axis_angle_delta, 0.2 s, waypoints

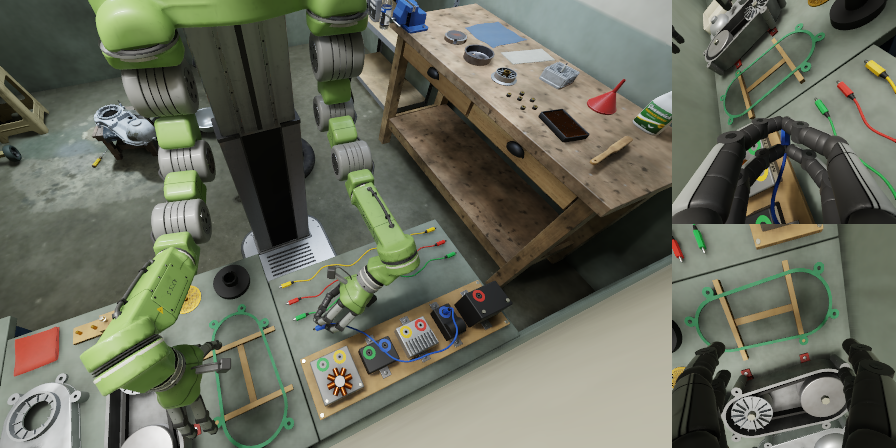R 611 -301 160, 7 5 -100, 97 -23 6, 126, tips 18 -74 147, 18 74 147, -18 74 147, -18 -74 147. L 566 -32 95, 8 -71 -70, -78 39 -48, 0, tips 18 2 145, 18 -6 146, -18 -6 146, -18 10 147. Base. Camera 763 -110 830, -50 24 -83, 40 92 3

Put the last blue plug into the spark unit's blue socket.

right position: 0.0 0.0 0.0; rotation: -0.45 -0.89 -0.03 0.1
left position: 0.5 2.5 1.5; rotation: 0.56 -0.73 -0.39 14.2; thumb: 0.0 -3.3 -2.7; index: 0.0 4.7 -4.3; middle: 0.0 4.9 -4.5; ring: 0.0 -5.1 -4.5
base: 0.0 0.0 0.0
